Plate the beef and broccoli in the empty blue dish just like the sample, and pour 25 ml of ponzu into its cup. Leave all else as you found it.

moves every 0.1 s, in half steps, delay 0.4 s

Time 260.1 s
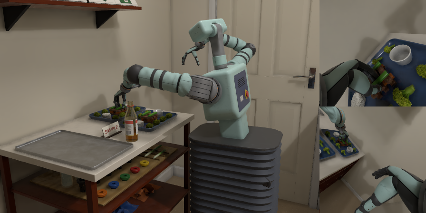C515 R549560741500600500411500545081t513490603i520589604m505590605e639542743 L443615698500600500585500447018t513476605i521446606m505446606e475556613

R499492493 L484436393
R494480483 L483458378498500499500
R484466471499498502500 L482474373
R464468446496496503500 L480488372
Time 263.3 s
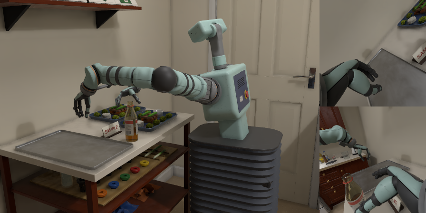C515 R464593611526552419405501470081t513490603i520589604m505590605e526590705 L422590566500600500585500447018t513476605i521446606m505446606e507547520

R501504503500500500500
R503498502
hold
hold
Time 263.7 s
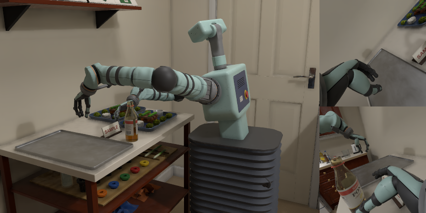C515 R462607610527550418405500469081t513490603i520589604m505590605e528598701 L422590566500600500585500447018t513476605i521446606m505446606e507547520

hold
L505494503
L506494506
hold
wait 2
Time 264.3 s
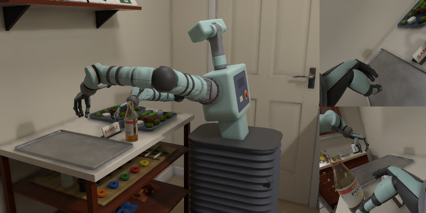C515 R462607610527550418405500469081t513490603i520589604m505590605e528599701 L422590566500600500585500447018t513476605i521446606m505446606e507547520

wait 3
R508500490
R512504479
R515506465
R518508455
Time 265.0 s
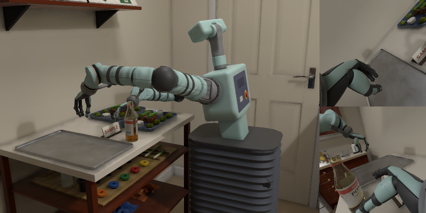C515 R462607610527550418405500469081t513490603i520589604m505590605e528599701 L422590566500600500585500447018t513476605i521446606m505446606e507547520

R520506452
R521500450 L503496502
R520498452e491484475
R516498459e488476480
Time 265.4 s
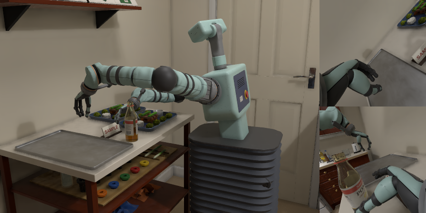C515 R464609604527550418405500469081t513490603i520589604m505590605e528599698 L422590566500600500585500447018t513476605i521446606m505446606e507547520

R514496471e491480483
R511496481e495486488
R508496490
hold
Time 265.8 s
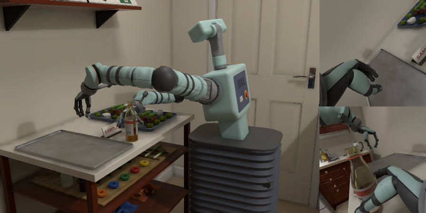C515 R467610593527550418405500469081t513490603i520589604m505590605e527598692 L422590566500600500585500447018t513476605i521446606m505446606e507547520

hold
Rt500502501i500495501m500497500
Rt500508501i500489501m500492500
Rt500512501i500486501m500488500
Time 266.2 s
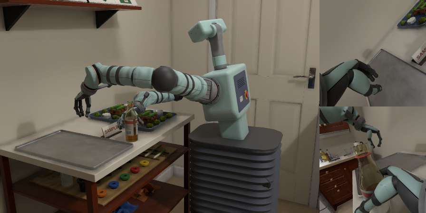C515 R469610589527550418405500469081t513490603i520589604m505590605e525595690 L422590566500600500585500447018t513476605i521446606m505446606e507547520

Rt500511501i500489500m500488500
Rt500497500i500489500m500488500
Ri500503500m500488500
Rm500488500
Rt500505501i500497500m500499500
Rt500517502i500488499m500498499
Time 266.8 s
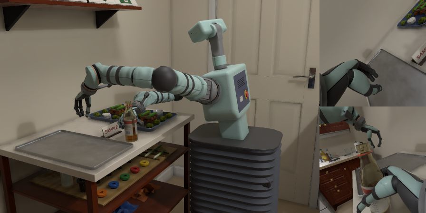C515 R469610589527550418405500469065t513499605i520575606m505578605e525595690 L422590566500600500585500447018t513476605i521446606m505446606e507547520

Rt501526502i499484499m500494498
Rt501523500i499489498m500492497
Rt501518498i499490498m499486496
Ri499489498m499485496
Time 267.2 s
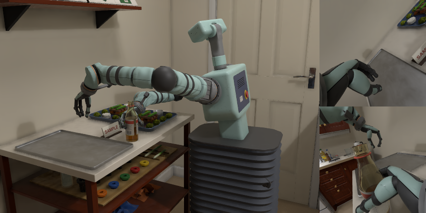C515 R469610589527550418405500469064t513494605i520575606m505567606e525595690 L422590566500600500585500447018t513476605i521446606m505446606e507547520

Rt500514498
hold
R503494502i500492499m500488497
R503482502e495482502
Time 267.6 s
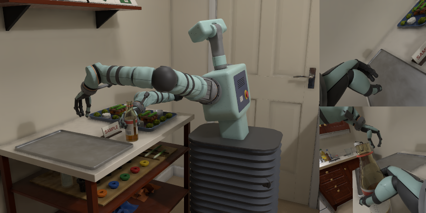C515 R469610589527550418405500469044t513510606i519564605m505568605e525595690 L422590566500600500585500447018t513476605i521446606m505446606e507547520

R503466502e490466506
R504450509502502501500
R507436524500504500500
R508436551500508500500
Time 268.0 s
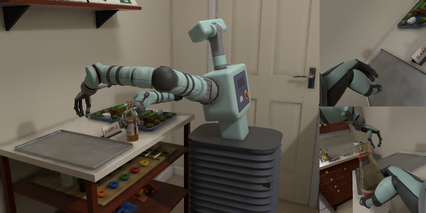C515 R469610589527550418405500469042t513509605i519562605m505566605e525595690 L422590566500600500585500447018t513476605i521446606m505446606e507547520

R508444576500514500500
R510458593500522500500
R512472601500526500500e526498588
R514484602502528501500
